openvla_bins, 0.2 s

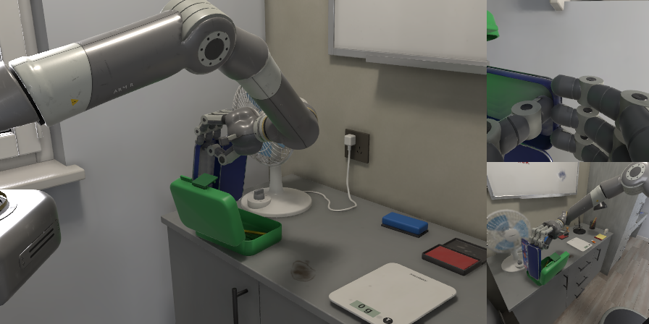R -90 -66 1369, -75 5 66, -19 -97 -15, 0, tips 0 -27 175, 30 -7 165, 0 -7 165, -30 -7 164. Camera 634, -4 -95 -31

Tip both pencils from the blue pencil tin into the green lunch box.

121 123 135 120 128 118 0 128 128 128 128 128 128 128 128 128 128 128 128
